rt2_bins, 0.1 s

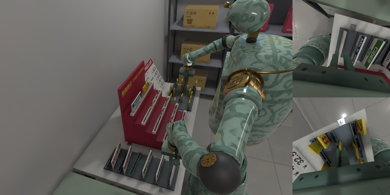R 377 -434 69, 0 0 -100, -100 8 0, 5. L 247 338 98, 0 0 -100, 100 8 0, 16. Base. Camera 138 834 824, 35 -74 -58, -91 -40 -3

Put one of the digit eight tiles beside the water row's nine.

0 128 128 131 128 128 128 255 128 128 128 128 128 128 218 128 128 128
